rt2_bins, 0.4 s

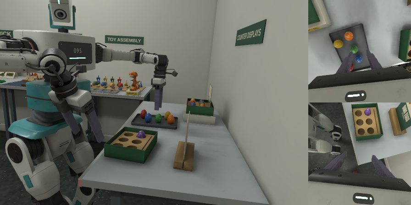R 397 -238 921, 5 42 -91, 99 -12 0, 100. L 419 329 890, 0 -1 -100, 14 -99 1, 54. Base. Camera 847 -767 1200, -37 90 -24, 92 39 5

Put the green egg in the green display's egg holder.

0 128 128 128 128 128 128 56 125 149 114 128 128 129 148 128 128 128
